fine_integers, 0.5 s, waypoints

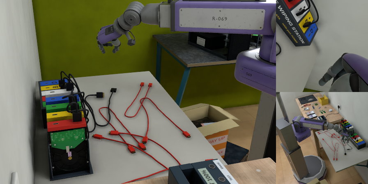R 355 -564 196, -37 -48 -79, 83 -55 -5, 12, tips 15 26 122, 15 69 123, 6 37 87, -8 31 78, -18 32 70. Base. Camera 971 517 604, -52 -74 -43, -82 57 2
35523,-56415,19589,24133,13215,-8561,1166,1485,2607,12189,1525,6887,12293,637,3658,8695,-846,3144,7834,-1802,3205,7014,0,0,0

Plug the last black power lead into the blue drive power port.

34186,-56605,4021,23774,10812,-10995,1213,1484,2563,12244,1524,6901,12293,636,3659,8704,-865,3176,7699,-1778,3203,6991,16,-7,0
